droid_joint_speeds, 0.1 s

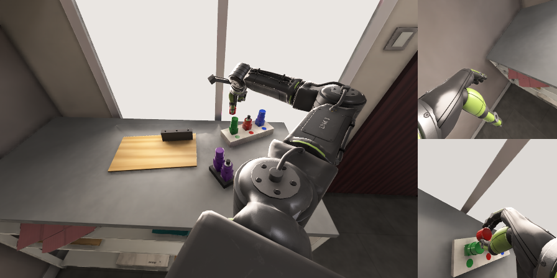R joints 85 109 -86 92 59 -67 61, 278 -734 160, 1 -2 -100, 32 -95 3, 25, tips 15 27 124, 24 66 125, 5 66 125, -10 43 56, -22 42 51. L joints 66 18 -39 93 32 -105 40, 580 111 231, 0 0 -100, -100 0 0, 96, tips 15 12 123, 21 -106 124, 4 -106 125, -13 -107 122, -28 -104 102. Torso joints 374. Base. Head -63 41. Camera 60 -78 570, 35 -67 -66, -89 -46 0

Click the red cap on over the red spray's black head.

[0.25, 0.34, -0.23, -0.25, 0.17, 0.29, -0.57, 0.90, 0.000, 0.000, 0.000, 0.000, 0.000, 0.000, 0.000, 0.000, 0.000, 0.000, 0.000, 0.000, 0.000, 0.000, 0.000, -0.06, 0.01, -0.01, 0.01, -0.02, 0.04, 0.01, 0.00, 0.000, 0.000, 0.000, 0.000, 0.000, 0.000, 0.000, 0.000, 0.000, 0.000, 0.000, 0.000, 0.000, 0.000, 0.000, 0.025, 0.000, 0.000, 0.00, 0.00, 0.00]
